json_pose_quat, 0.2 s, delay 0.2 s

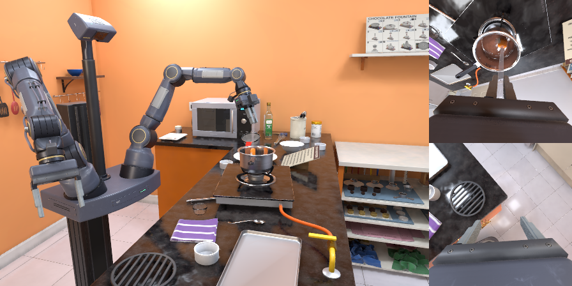R 408 -445 1071, 40 -15 -91, -34 -94 0, 88. L 547 421 1184, 43 -12 -89, 27 96 1, 12. Base. Camera 1171 -870 1430, -53 81 -24, 84 54 -1
{"right": {"position": [0.408, -0.445, 1.071], "rotation": [0.040, 0.961, -0.169, 0.213], "gripper": 0.088}, "left": {"position": [0.547, 0.421, 1.184], "rotation": [0.227, 0.135, 0.964, -0.029], "gripper": 0.012}, "base": [0.000, 0.000, 0.000]}

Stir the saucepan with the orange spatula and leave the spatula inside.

{"right": {"position": [0.409, -0.445, 1.070]}, "left": {"position": [0.531, 0.402, 1.184], "rotation": [0.224, 0.135, 0.965, -0.030], "gripper": 0.000}}
